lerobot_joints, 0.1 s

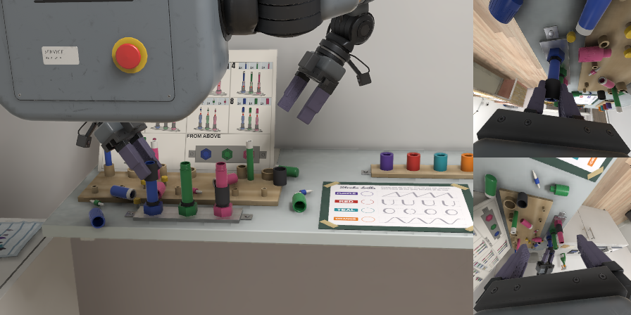R joints 102 48 -118 91 -59 44 20, 468 -214 199, -29 54 -79, -88 -48 0, 94. L joints 83 47 -113 113 -38 14 44, 361 75 102, -21 -61 -76, 94 -34 1, 28. Torso joints 608. Base. Camera -1018 -364 621, 93 17 -33, 17 -98 -4
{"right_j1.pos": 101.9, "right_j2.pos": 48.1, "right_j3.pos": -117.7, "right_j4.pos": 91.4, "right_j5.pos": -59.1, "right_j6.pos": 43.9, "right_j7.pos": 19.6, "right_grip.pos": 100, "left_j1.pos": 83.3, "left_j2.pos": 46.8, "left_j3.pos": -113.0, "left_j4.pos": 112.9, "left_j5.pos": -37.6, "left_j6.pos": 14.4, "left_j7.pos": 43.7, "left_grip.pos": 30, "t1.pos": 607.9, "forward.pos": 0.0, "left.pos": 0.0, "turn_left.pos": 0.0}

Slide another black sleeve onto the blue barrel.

{"right_j1.pos": 102.0, "right_j2.pos": 48.2, "right_j3.pos": -117.7, "right_j4.pos": 91.6, "right_j5.pos": -59.2, "right_j6.pos": 43.8, "right_j7.pos": 19.6, "right_grip.pos": 100, "left_j1.pos": 82.0, "left_j2.pos": 42.9, "left_j3.pos": -114.6, "left_j4.pos": 107.9, "left_j5.pos": -38.5, "left_j6.pos": 17.0, "left_j7.pos": 37.8, "left_grip.pos": 19, "t1.pos": 607.5, "forward.pos": -0.1, "left.pos": -0.2, "turn_left.pos": 0.0}
